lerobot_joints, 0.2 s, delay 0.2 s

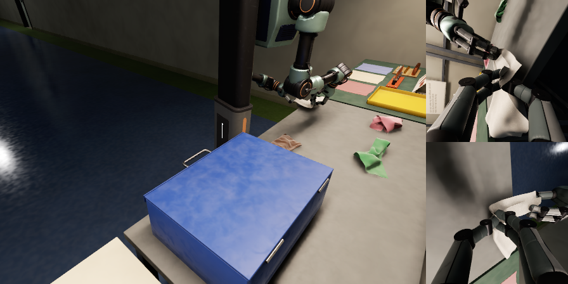R joints -5 -3 102 27 -95 -94, 397 -111 883, 2 49 -87, -13 87 48, 0, tips 0 -5 145, 12 5 149, -12 4 147. L joints -9 -3 76 83 -69 -95, 394 -7 878, 29 -94 -19, -32 9 -94, 0, tips 0 15 142, 12 3 144, -12 4 143. Torso joints 849. Base. Camera -818 -921 1458, 46 71 -54, 84 -54 0
{"right_j1.pos": -4.7, "right_j2.pos": -2.6, "right_j3.pos": 102.2, "right_j4.pos": 26.6, "right_j5.pos": -95.4, "right_j6.pos": -94.1, "right_grip.pos": 0, "right_thumb_x.pos": 0.0, "right_thumb_y.pos": -5.0, "right_thumb_z.pos": 145.3, "right_index_x.pos": 11.5, "right_index_y.pos": 5.1, "right_index_z.pos": 148.6, "right_middle_x.pos": -11.5, "right_middle_y.pos": 3.6, "right_middle_z.pos": 147.0, "left_j1.pos": -9.2, "left_j2.pos": -3.4, "left_j3.pos": 75.6, "left_j4.pos": 83.0, "left_j5.pos": -69.2, "left_j6.pos": -95.0, "left_grip.pos": 0, "left_thumb_x.pos": 0.0, "left_thumb_y.pos": 15.2, "left_thumb_z.pos": 142.3, "left_index_x.pos": 11.5, "left_index_y.pos": 2.8, "left_index_z.pos": 143.6, "left_middle_x.pos": -11.5, "left_middle_y.pos": 4.0, "left_middle_z.pos": 143.5, "t1.pos": 848.8, "forward.pos": 0.0, "left.pos": 0.0, "turn_left.pos": 0.0}

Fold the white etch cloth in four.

{"right_j1.pos": -0.4, "right_j2.pos": -0.6, "right_j3.pos": 100.3, "right_j4.pos": 32.4, "right_j5.pos": -96.9, "right_j6.pos": -78.7, "right_grip.pos": 0, "right_thumb_x.pos": 0.0, "right_thumb_y.pos": 9.4, "right_thumb_z.pos": 138.6, "right_index_x.pos": 11.5, "right_index_y.pos": -11.0, "right_index_z.pos": 140.9, "right_middle_x.pos": -11.5, "right_middle_y.pos": -8.0, "right_middle_z.pos": 141.4, "left_j1.pos": -8.9, "left_j2.pos": -3.4, "left_j3.pos": 80.3, "left_j4.pos": 80.9, "left_j5.pos": -68.4, "left_j6.pos": -77.8, "left_grip.pos": 0, "left_thumb_x.pos": 0.0, "left_thumb_y.pos": -7.0, "left_thumb_z.pos": 130.6, "left_index_x.pos": 11.5, "left_index_y.pos": 20.6, "left_index_z.pos": 132.8, "left_middle_x.pos": -11.5, "left_middle_y.pos": 20.0, "left_middle_z.pos": 132.7, "t1.pos": 848.8, "forward.pos": 0.0, "left.pos": -0.2, "turn_left.pos": 0.0}
